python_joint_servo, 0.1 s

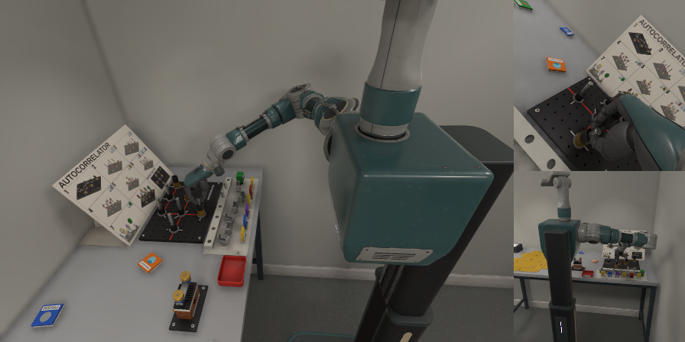R joints 50 77 -73 108 57 -35 29, 511 -305 84, 4 3 -100, 97 26 5, 3, tips 15 36 124, 24 56 126, 7 52 125, -10 43 56, -22 42 51. Torso joints 799. Base. Camera 206 386 698, 10 -81 -57, -99 -9 -5
arm.servo_j([0.881, 1.340, -1.273, 1.881, 0.990, -0.613, 0.502])
arm.gripper.move(0.003)
arm.move_thumb(0.015, 0.036, 0.124)
arm.move_index(0.024, 0.056, 0.126)
arm.move_middle(0.007, 0.052, 0.125)
arm.move_ring(-0.010, 0.043, 0.056)
arm.move_little(-0.022, 0.042, 0.051)
torso.move(0.799)
base.move(0.000, 0.000, 0.000)

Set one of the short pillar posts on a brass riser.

arm.servo_j([0.879, 1.339, -1.273, 1.882, 0.984, -0.613, 0.507])
arm.gripper.move(0.000)
arm.move_thumb(0.016, 0.042, 0.122)
arm.move_index(0.023, 0.051, 0.123)
arm.move_little(-0.021, 0.041, 0.052)
